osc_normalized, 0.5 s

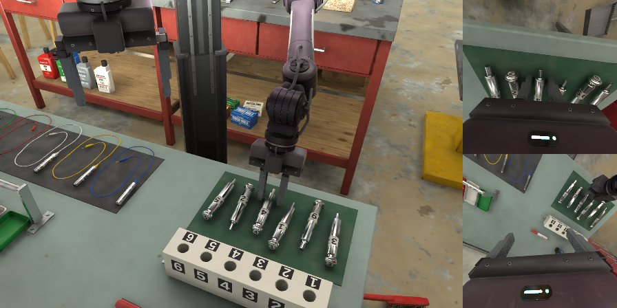R 555 -201 340, 0 0 -100, 0 100 0, 110. L 508 58 18, 24 -16 -96, 56 83 0, 32. Camera 1043 -153 602, -76 17 -63, 22 98 0

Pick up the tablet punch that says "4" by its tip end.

[0.000, 0.000, 0.000, 0.000, 0.000, 0.000, -1.00, -0.004, 0.003, 0.001, 0.000, 0.000, 0.000, 1.00]
